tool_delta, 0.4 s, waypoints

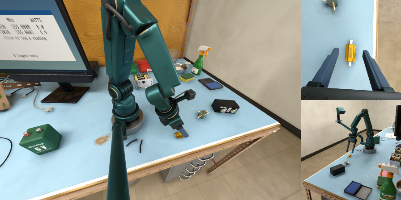R 129 358 232, 49 86 13, 25 1 -97, 54. Camera 414, 0 66 75, 100 0 0

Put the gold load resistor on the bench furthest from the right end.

R486500535501498498500
